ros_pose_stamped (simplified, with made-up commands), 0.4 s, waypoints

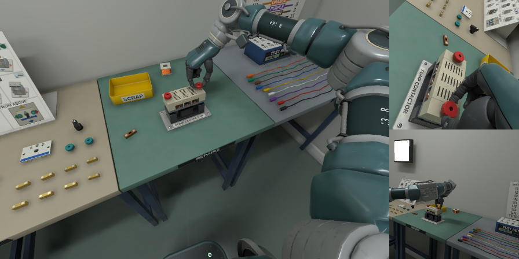R 580 -194 125, 0 0 -100, 4 100 0, 10, tips 15 29 124, 16 63 125, 7 44 71, -10 41 63, -21 39 57. Base. Camera 126 -28 482, 59 -19 -79, -32 -95 0
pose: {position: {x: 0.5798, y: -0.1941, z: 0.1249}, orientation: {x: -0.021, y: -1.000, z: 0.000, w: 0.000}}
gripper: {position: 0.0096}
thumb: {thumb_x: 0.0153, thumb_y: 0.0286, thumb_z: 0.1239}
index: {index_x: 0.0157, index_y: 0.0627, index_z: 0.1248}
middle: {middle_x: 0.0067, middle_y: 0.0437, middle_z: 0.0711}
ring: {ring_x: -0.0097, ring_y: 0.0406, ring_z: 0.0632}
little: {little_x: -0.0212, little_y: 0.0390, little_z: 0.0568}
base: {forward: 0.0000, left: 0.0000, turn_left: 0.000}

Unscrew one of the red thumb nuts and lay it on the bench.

pose: {position: {x: 0.5791, y: -0.1939, z: 0.1254}, orientation: {x: 0.346, y: -0.938, z: 0.003, w: 0.001}}
gripper: {position: 0.0000}
thumb: {thumb_x: 0.0162, thumb_y: 0.0421, thumb_z: 0.1208}
index: {index_x: 0.0177, index_y: 0.0493, index_z: 0.1208}
middle: {middle_x: 0.0068, middle_y: 0.0438, middle_z: 0.0663}
ring: {ring_x: -0.0097, ring_y: 0.0405, ring_z: 0.0588}
little: {little_x: -0.0203, little_y: 0.0395, little_z: 0.0540}
base: {forward: 0.0000, left: -0.0001, turn_left: 0.000}
